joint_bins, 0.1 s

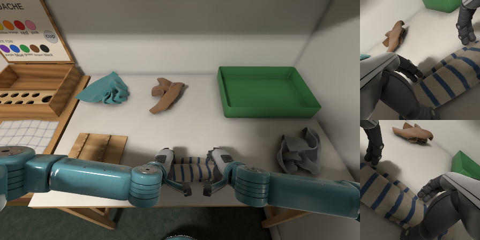R joints 40 43 -82 126 1 -76 89, 368 -108 31, 3 15 -99, 100 1 3, 71, tips 15 4 124, 21 90 125, 4 90 125. L joints 56 27 -99 119 5 -84 104, 367 30 31, 3 -16 -99, -100 -1 -3, 71, tips 15 -4 125, 21 -89 126, 4 -90 125. Torso joints 327. Base. Head 0 52. Camera 137 0 596, 62 0 -78, 0 -100 0

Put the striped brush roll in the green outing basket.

127 127 128 125 126 130 128 188 128 128 128 128 128 128 128 128 128 127 128 128 126 127 130 128 189 128 128 128 128 128 128 128 128 128 128 128 128 128 128 128
